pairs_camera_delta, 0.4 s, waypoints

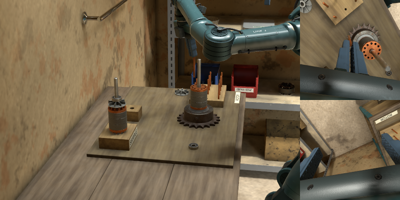R 481 -401 1985, 2 93 38, -45 35 -83, 110. L 153 -169 1791, 23 86 46, 47 32 -82, 5. Base. Camera 1579, -2 -93 -38

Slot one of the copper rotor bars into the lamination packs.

R: position x=+0 y=+0 z=+0 | L: position x=-8 y=+25 z=-60 rotation rx=+0.4 ry=+23.9 rz=+9.8 grip=-4
